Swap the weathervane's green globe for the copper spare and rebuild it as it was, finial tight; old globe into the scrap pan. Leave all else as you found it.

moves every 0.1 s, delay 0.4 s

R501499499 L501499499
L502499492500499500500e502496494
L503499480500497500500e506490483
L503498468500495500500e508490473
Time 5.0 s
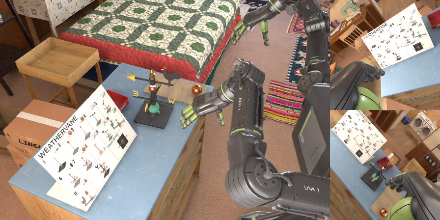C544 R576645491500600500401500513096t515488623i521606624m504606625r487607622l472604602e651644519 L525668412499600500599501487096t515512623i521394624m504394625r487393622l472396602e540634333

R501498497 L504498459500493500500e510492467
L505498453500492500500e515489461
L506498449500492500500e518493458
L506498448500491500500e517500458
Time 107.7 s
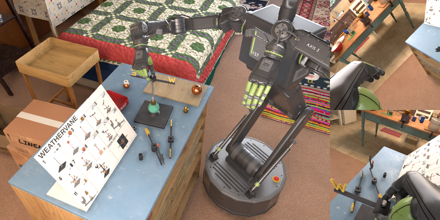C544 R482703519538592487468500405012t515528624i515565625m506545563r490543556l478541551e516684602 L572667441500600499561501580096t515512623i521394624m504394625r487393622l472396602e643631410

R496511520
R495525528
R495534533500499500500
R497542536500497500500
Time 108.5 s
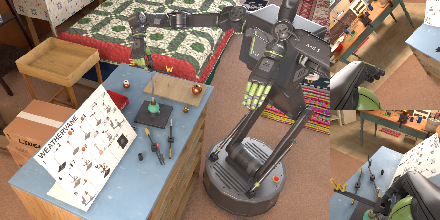C544 R479704534538591487468500405012t515528624i515565625m506545563r490543556l478541551e521683612 L572667441500600499561501580096t515512623i521394624m504394625r487393622l472396602e643631410

R505550532500491500500
R504550531500491501500
R504549528500491501500
R504544520500494500500
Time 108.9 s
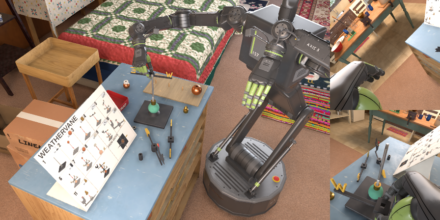C544 R480726549539591491479499402012t515528624i515565625m506545563r490543556l478541551e526686619 L572667441500600499561501580096t515512623i521394624m504394625r487393622l472396602e643631410

R503539511501496500500
R502530504
R501520501
R501509500
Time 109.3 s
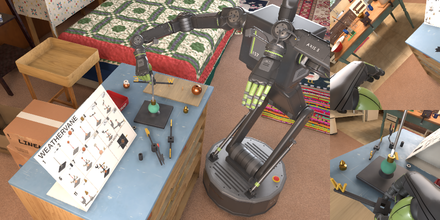C544 R482748562540591495491498400012t515528624i515565625m506545563r490543556l478541551e529693618 L572667441500600499561501580096t515512623i521394624m504394625r487393622l472396602e643631410

hold
R503503500500500500500
hold
hold
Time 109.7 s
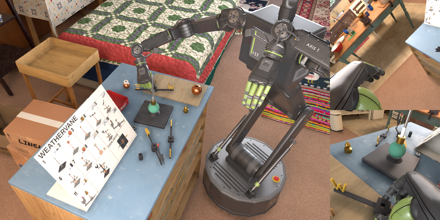C544 R482759564540591496493499400012t517528624i515565625m506545563r490543556l478541551e528697615 L572667441500600499561501580096t515512623i521394624m504394625r487393622l472396602e643631410

R502499500t500520494i504478492
hold
hold
hold
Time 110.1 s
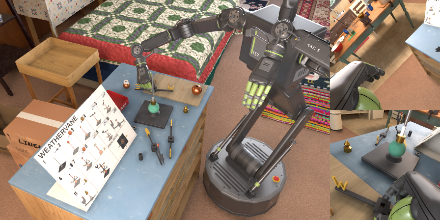C544 R482759564540591497493499400012t517528624i515565625m506545563r490543556l478541551e528697614 L572667441500600499561501580096t515512623i521394624m504394625r487393622l472396602e643631410

hold
hold
R501498500
hold
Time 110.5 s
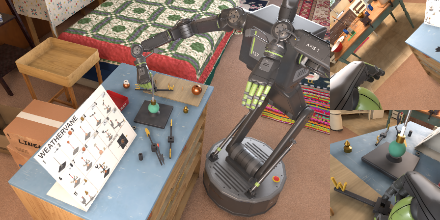C544 R482759564540591497494499400012t516528624i516565625m506545563r490543556l478541551e528697615 L572667441500600499561501580096t515512623i521394624m504394625r487393622l472396602e643631410

hold
hold
hold
hold
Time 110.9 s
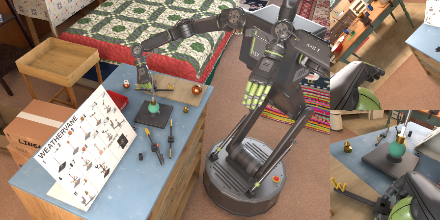C544 R482759564541591497494499400012t516528624i516565625m506545563r490543556l478541551e528697615 L572667441500600499561501580096t515512623i521394624m504394625r487393622l472396602e643631410

hold
hold
Rt500515496i502484495
R502499500t500504499i501495499
Rt500499500i500501500
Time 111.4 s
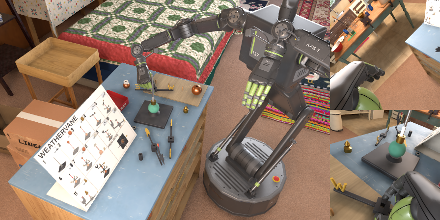C544 R482759564541591496493499400012t516528624i516565625m506545563r490543556l478541551e528697615 L572667441500600499561501580096t515512623i521394624m504394625r487393622l472396602e643631410

Rt500497500i500503500
Rt500494500i500505500m500500501
Rt500485500i500513499m500499505r500499502l500499504
Rt500484500i500512500m500500506r500498506l500499503
Rt499485500i499508500m500500506r500498505l500498506
Rt499490500m500500506r500497504
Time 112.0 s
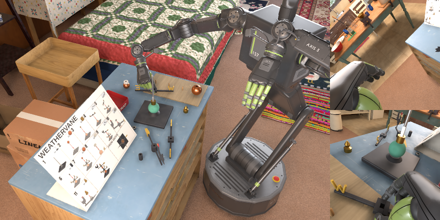C544 R482759564540591496493499400016t516526624i516569625m506545563r490543556l478541551e528697615 L572667441500600499561501580096t515512623i521394624m504394625r487393622l472396602e643631410

Rm500499505r500498504l501499504
R501497499t499497500i500499500
R499490500t499499500m500500502l501500502
R497482499t499503501r500500502
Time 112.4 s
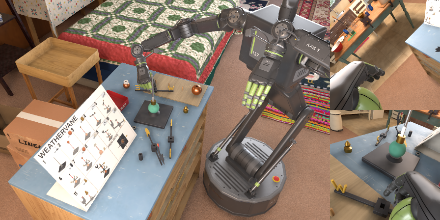C544 R482759564541591497493499400037t516510624i515580625m506544570r490541561l478539557e528697615 L572667441500600499561501580096t515512623i521394624m504394625r487393622l472396602e643631410

R496475496499503500500t500506501r500501501
R497474492500506500500r500501501
R499479487500510499500t500504500r500501501
R501486481499514499500
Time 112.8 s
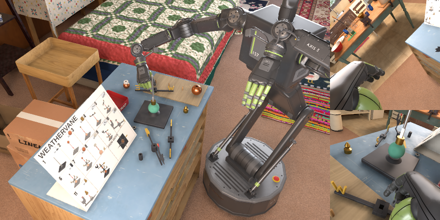C544 R482755564541591496493499400038t515508624i515579625m506544574r490539564l479539559e528696615 L572667441500600499561501580096t515512623i521394624m504394625r487393622l472396602e643631410

R502488475499519498500
R503486470500522498500
R503485468500524498500
R503486468499524498500
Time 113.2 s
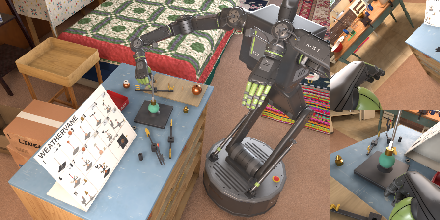C544 R480747558540591490479499402033t515514625i515579625m506544574r490540566l479539560e529692619 L572667441500600499561501580096t515512623i521394624m504394625r487393622l472396602e643631410

R504486468498524498500
R504485468498524499500
R505485468499524499500
R505485468498523498500
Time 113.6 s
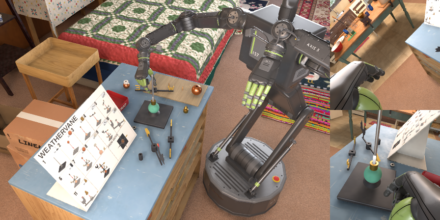C544 R480742545537590477448500415032t515514625i515579625m506544574r490540566l479539560e531689623 L572667441500600499561501580096t515512623i521394624m504394625r487393622l472396602e643631410

R505487471498521498500
R504489476499518498500
R503491482499513499500
R502494489499509500500e497503494
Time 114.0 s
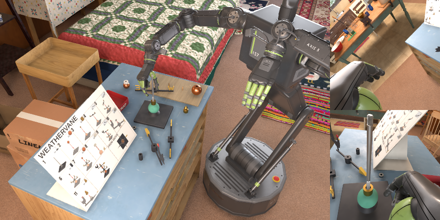C544 R481737531528589464422500438032t515514625i515579625m506544574r490540566l479539560e531687624 L572667441500600499561501580096t515512623i521394624m504394625r487393622l472396602e643631410

R501496495
hold
R501500500
hold
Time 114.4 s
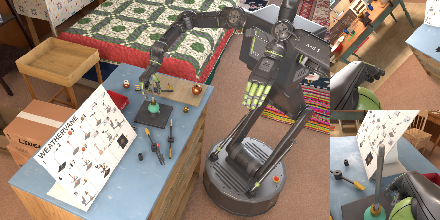C544 R481734523522588458411500454032t515514625i515579625m506544574r490540566l479539560e530689622 L572667441500600499561501580096t515512623i521394624m504394625r487393622l472396602e643631410

hold
R501500500t500501500i500499500
R501504499t500504500i500495500
R502509498
R503513497t500505500i500495500
R503514496500501500500t500504500i500495500
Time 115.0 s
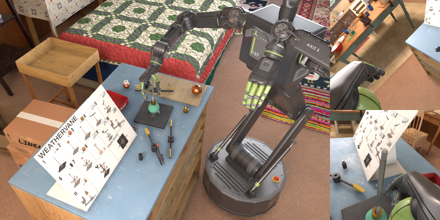C544 R481733522520588458410500456032t515514625i515579625m506544574r490540566l479539560e529689621 L572667441500600499561501580096t515512623i521394624m504394625r487393622l472396602e643631410

R502512496t500504500i500495500
R502510497500500500500t500504500i500495500
Rt500505500i500495500
R501501499t500505500i500495500
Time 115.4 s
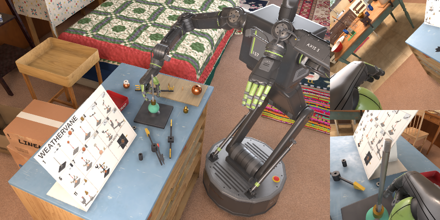C544 R482738521521588458410500456025t515518625i515574625m506544574r490540566l479539560e529692619 L572667441500600499561501580096t515512623i521394624m504394625r487393622l472396602e643631410

Rt500505500i500495500
Rt500505500i500495500
Rt500505500i500495500
Rt500503500i501494500
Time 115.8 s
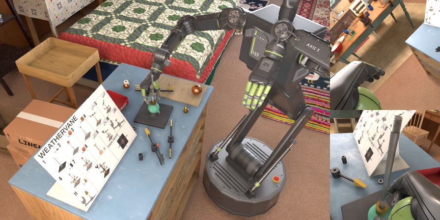C544 R482742520521588458410500456019t515523625i515569625m506544574r490540566l479539560e529693619 L572667441500600499561501580096t515512623i521394624m504394625r487393622l472396602e643631410

Rt500504499i500496499
Rt500509497i501492497m500500498r500500498l500500498
Rt501514496i502488496m500500497r500500497
Ri502488496l501500497
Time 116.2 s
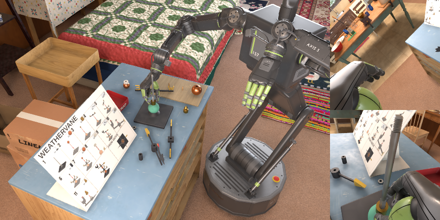C544 R482742520521588458410500456011t515527625i515563626m506544574r490540566l479539560e529694618 L572667441500600499561501580096t515512623i521394624m504394625r487393622l472396602e643630410

Rt501514496i502487496m500500497r500500497
Rt501512497i501489497m500500497r500500497l501501497
R501497501t501506499i501495499m500500497
R501489501m500500497r500500497l500500498
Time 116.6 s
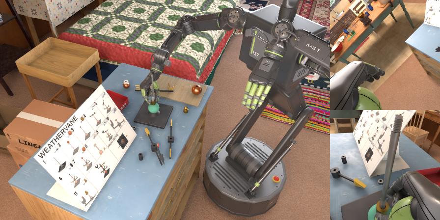C544 R482742520521588458410500456010t515528624i515562625m507544572r490540564l479539558e529694618 L572667441500600499561501580096t515512623i521394624m504394625r487393622l472396602e643631410

R501479500m500500497r499501498l500500498
R501469500m500500497l500501498
R501462500t501507498i501493498l500501499
R501459500i500494498r500501499
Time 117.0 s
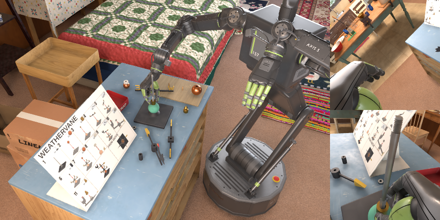C544 R482741520521588458410500456010t515528624i515563626m507544569r491540561l479540555e529693618 L572667441500600499561501580096t515512623i521394624m504394625r487393622l472396602e643631410

R501459500
R501460501
R502460500t501506499
R502460500
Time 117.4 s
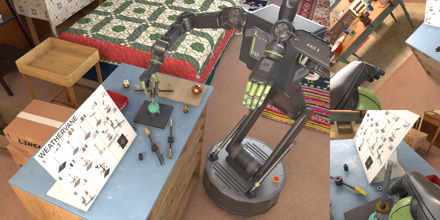C544 R482728520520588457410500456010t515529624i516563626m507544566r490541559l479541553e528689620 L572667441500600499561501580096t515512623i521394624m504394625r487393622l472396602e643630410

R501459500
R501459500
R502461500
R501467502
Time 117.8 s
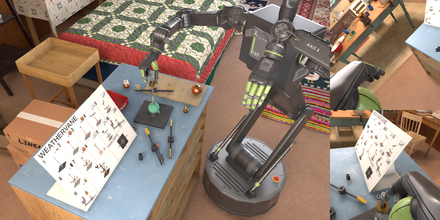C544 R482711520520588457410500457010t516529624i515563625m507544566r490541558l479541553e526685619 L572667441500600499561501580096t515512623i521394624m504394625r487393622l472396602e643630410

R499475504
R496491508
R494507513500501500500
R492525517
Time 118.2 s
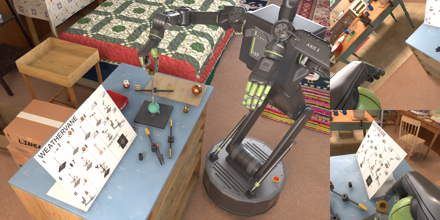C544 R482694520520588457410500457010t516528624i515563625m507544566r490541558l479541553e523680616 L572667441500600499561501580096t515512623i521394624m504394625r487393622l472396602e643630410

R490538519500499500500
R490550518499495500500
R491557517499492500500t499508498i501492498e511501513
R493561513499491500500t499509498i501491498r500501499l500501499
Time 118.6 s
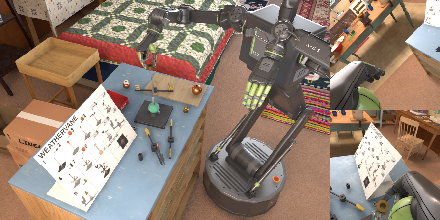C544 R479696525520588457410500457010t516528624i515563625m507544566r490541558l479541553e525679620 L572667441500600499561501580096t515512623i521394624m504394625r487393622l472396602e643630410

R494562510499490500500t500510497i502490497m500501498
R497562508499489500500t501511497i502489497r500501498l500501498
R497559507500489500500t502513497i502488496m500501498
R498552505500492501500i502487496
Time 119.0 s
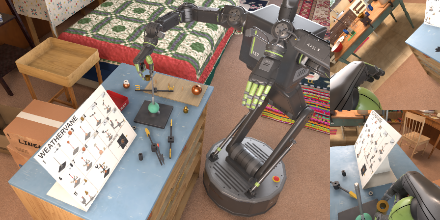C544 R476716532525588458414500449010t515529624i515563625m507544566r490541558l479541553e529679625 L572667441500600499561501580096t515512623i521394624m504394625r487393622l472396602e643631410

R500544503500496501500
R501533502r499501499
R501522500
R501510500
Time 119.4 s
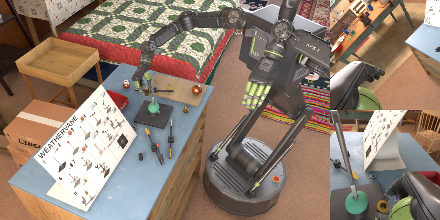C544 R474745535532587462424500436009t515529624i516562625m507545563r490542556l478542551e531692621 L572667441500600499561501580096t515512623i521394624m504394625r487393622l472396602e643631410

Rt501509498i501491498m500500499
Rt501506499i500495499m499500500r500500501
Rm500499501l501499501
Rm500499502r500499502
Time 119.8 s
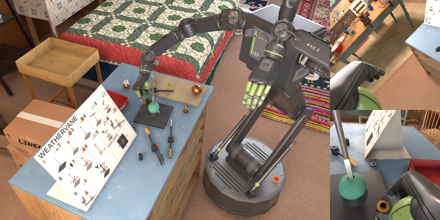C544 R474756536532587462424500435009t515529624i516562625m507545563r490543556l478542551e532698618 L572667441500600499561501580096t515512623i521394624m504394625r487393622l472396602e643631410

Ri501494498m500499502l501499502
R501499500
R501500500
R501501499500499501500
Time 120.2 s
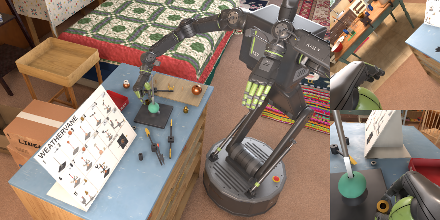C544 R474756536532587462424500435010t515529625i515563626m507544564r490543557l479541552e532698618 L572667441500600499561501580096t515512623i521394624m504394625r487393622l472396602e643631410

R501501499
R501501499
R502501500
R501498500
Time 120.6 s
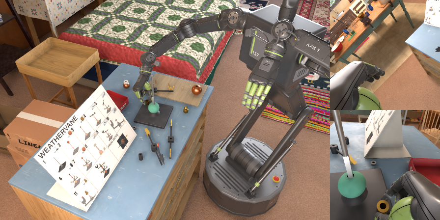C544 R474757536532587463425499434010t515529625i516563625m506544565r490542558l479541553e532698618 L572667441500600499561501580096t515512623i521394624m504394625r487393622l472396602e643631410

R501498500
hold
hold
hold
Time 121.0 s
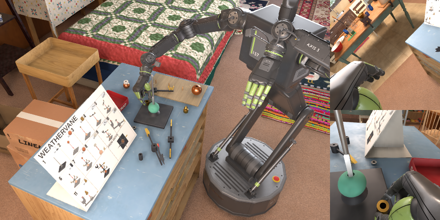C544 R474757536532587463425499434009t516529625i516563625m506544565r490542558l479541553e532699618 L572667441500600499561501580096t515512623i521394624m504394625r487393622l472396602e643631410

hold
Rt500504499i500495499m500500501
Rt500501500i500498500
R502498500t500499500i500501500m500500499
Rt500497500i500503500m500500499
R501498500t500495500i500505500
Rt500485499i500517499m500501503r500500502l500499502
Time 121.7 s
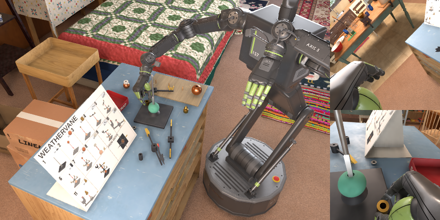C544 R474757536532587463425499434010t516528625i515563626m506544565r490542558l479541553e532699618 L572667441500600499561501580096t515512623i521394624m504394625r487393622l472396602e643631410

Rt500475500i500526500m500500504r500500504l500500503
Rt500475500i500526500m500500506l500499503
Ri500516500m500500506r500500503l500500503
Rt500493499m500500505r500500502
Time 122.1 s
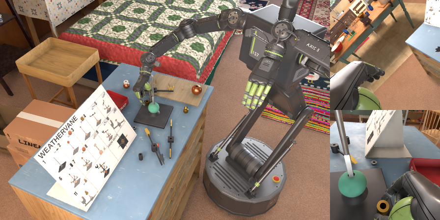C544 R474757536532587463425499434019t515523625i515570626m506544565r490542558l479541553e532698618 L572667441500600499561501580096t515512623i521394624m504394625r487393622l472396602e643631410

R501498500m500500504r500500502l500500502
R500492501r500500502
R499485503
R499478502500502500500r500499501l501500501
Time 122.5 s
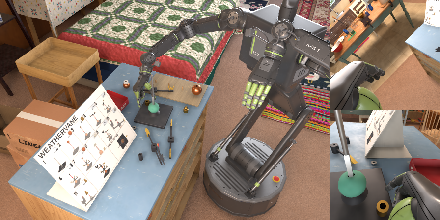C544 R474757536532587463425499434056t515498625i515595626m506544572r490542563l478540557e532699618 L572667441500600499561501580096t515512623i521394624m504394625r487393622l472396602e643631410

R501476498501503500500r500499501
R507479489501506501500
R513485480501510500500r500499501l500499501
R518488474501513500500
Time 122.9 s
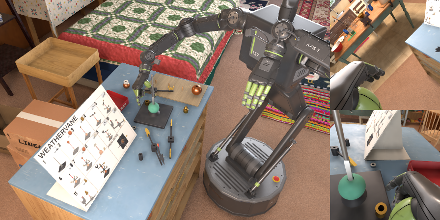C544 R473753537532587463425499434056t515498624i515595626m506544574r490542564l478540558e532697619 L572667441500600499561501580096t515512623i521394624m504394625r487393622l472396602e643631410

R519490473501513500500
R515491477500510500500
R510494484500507500500
R506496492500504500500
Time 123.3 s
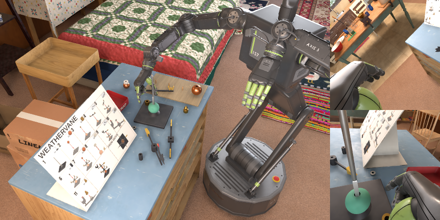C544 R477745529526588460416500446056t515498624i515595626m506544574r490540566l478539560e531692621 L572667441500600499561501580096t515512623i521394624m504394625r487393622l472396602e643631410

hold
hold
hold
R501504499t500506500i500496500
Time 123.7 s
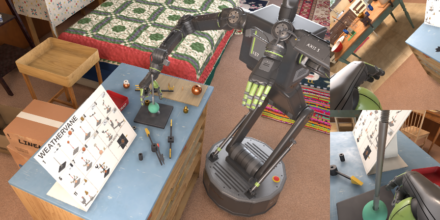C544 R481743522521588458410500456056t515498624i515595626m506544574r490540566l478539560e530694619 L572667441500600499561501580096t515512623i521394624m504394625r487393622l472396602e643631410

R502510498
R503513497t500506500i500496500
R503514496t500506500i500496500
R503513496t500506500i500496500
R503510497t500505500i500496500
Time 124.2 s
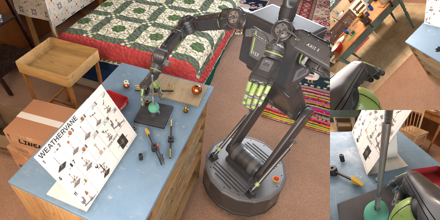C544 R481744521521588458410500456053t515501624i515593626m506544574r490540566l478539560e530695619 L572667441500600499561501580096t515512623i521394624m504394625r487393622l472396602e643631410

R502505499t500505500i500496500
Rt500505500i500496500
Ri500496500
Rt500503500i500496500
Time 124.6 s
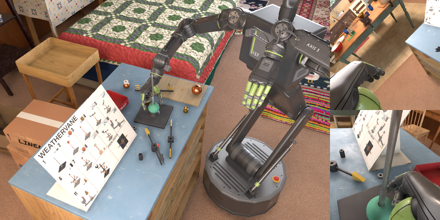C544 R482751520521588458410500456043t515508624i515588626m506544574r490540566l478539560e531698617 L572667441500600499561501580096t515512623i521394624m504394625r487393622l472396602e643631410

Rt500503500i500496500
Rt500498500i500495500
Rt500498500i500495500
Ri500495500
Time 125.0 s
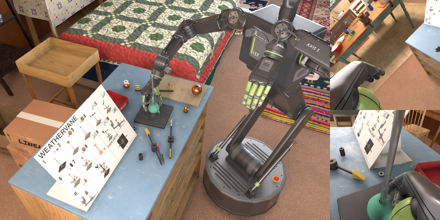C544 R482752520521588458410500456036t515512624i515583626m506544574r490540566l478539560e531699617 L572667441500600499561501580096t515512623i521394624m504394625r487393622l472396602e643631410

Rt500505500
Rt501514499i501490498m500500497r500500498l501501498
Rt501521497i502483496r500500497
Rt501521497i502481496m500500497l501501497
R501497500t501522497i502480496m500500497r500500497l501500497
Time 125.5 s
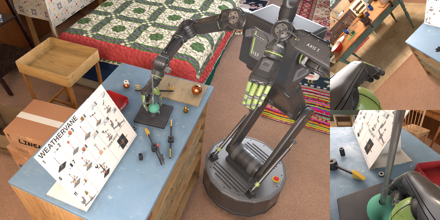C544 R482752520521588458410500456035t515511624i515577626m506544574r490540566l478539560e531699617 L572667441500600499561501580096t515512623i521394624m504394625r487393622l472396602e643631410

R501489500m500500497r500500497
R501479500m500500497l500500498
R501469500m500500497r500500497l500500498
R501463501
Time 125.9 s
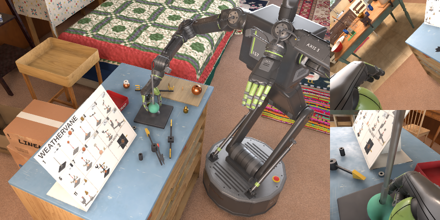C544 R482752520521588458410500456031t515514624i516577625m506544571r490540563l479540557e531699617 L572667441500600499561501580096t515512623i521394624m504394625r487393622l472396602e643631410

R501460500m500500497r500501497l500501498
R501460500
R502460500m500500497r500501498l500501498
R501460501
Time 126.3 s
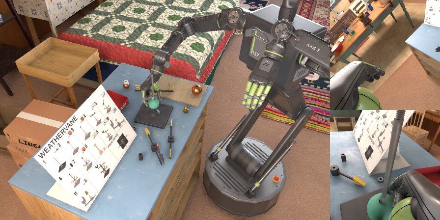C544 R482740520520588458410500456031t515514625i516577625m506544567r490540560l479540554e530694619 L572667441500600499561501580096t515512623i521394624m504394625r487393622l472396602e643631410

R501461500
R502460500m500501499r500501499l500501499
R502460500
R501460500
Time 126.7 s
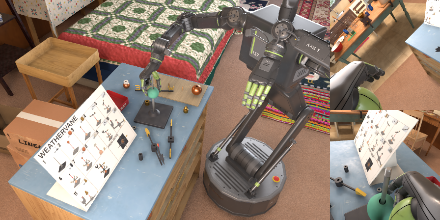C544 R482723520520588458410500456031t515514625i516577625m506544564r490541557l478541552e528688620 L572667441500600499561501580096t515512623i521394624m504394625r487393622l472396602e643631410

R501460500r499501499
R502460500
R501461500
R500465501
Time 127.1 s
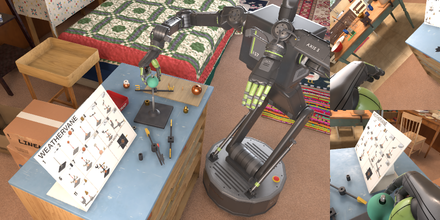C544 R482709520520588458410500456032t515514625i516577625m506545563r490542556l478542551e526685619 L572667441500600499561501580096t515512623i521394624m504394625r487393622l472396602e643631410

R495476502502500501500
R488489503503500502500
R481506505504500502500
R474520506505501503500
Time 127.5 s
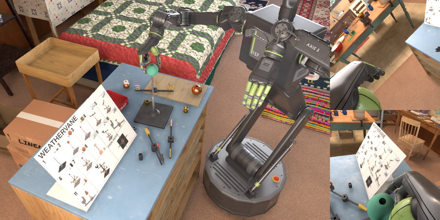C544 R482691520520588458410500456032t515514625i516577625m506545563r489543556l478542551e522681615 L572667441500600499561501580096t515512623i521394624m504394625r487393622l472396602e643631410

R466531508507502504500
R460537510509502505500
R458540511510502505500
R457541511510502506500e495507486
